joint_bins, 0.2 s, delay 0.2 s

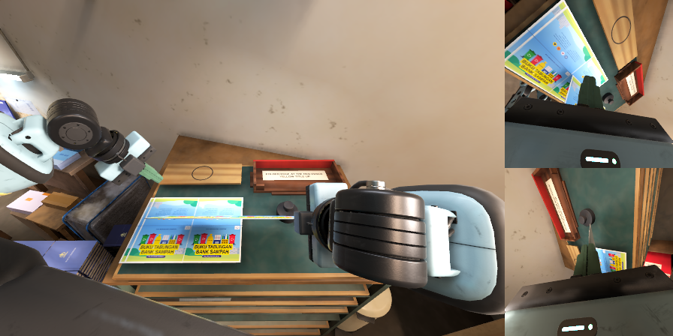R joints 85 18 -68 136 48 -114 -7, 371 -27 1097, 58 17 -79, -77 -20 -61, 0. L joints 63 80 -41 123 84 -76 -80, 424 361 1064, 36 -20 -91, 78 -47 41, 0. Torso joints 491. Base. Head 15 41. Camera 130 22 1422, 73 19 -66, 26 -97 0

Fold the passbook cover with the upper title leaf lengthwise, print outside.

151 163 122 120 177 147 109 0 129 128 128 128 128 128 128 0 128 128 128 128 128 128
